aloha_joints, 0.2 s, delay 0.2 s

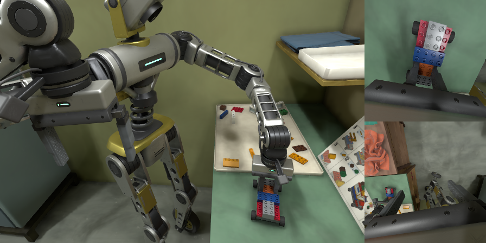R joints 118 83 -84 124 -67 115 -79, 289 -340 400, 0 0 -100, -81 -58 0, 110. L joints 66 14 -91 68 -110 76 -15, 486 53 50, 0 0 -100, -95 -32 0, 30. Torso joints 480. Base. Camera 587 -455 609, -56 66 -51, 80 60 -10
[1.156, 0.243, -1.583, 1.190, -1.912, 1.324, -0.256, 0.27, 2.052, 1.447, -1.473, 2.172, -1.171, 2.004, -1.380, 1.00, 0.480, 0.000, 0.000, 0.000]

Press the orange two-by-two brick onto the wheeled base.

[1.155, 0.242, -1.584, 1.188, -1.913, 1.322, -0.256, 0.41, 2.052, 1.447, -1.473, 2.173, -1.172, 2.003, -1.380, 1.00, 0.480, 0.000, 0.000, 0.000]
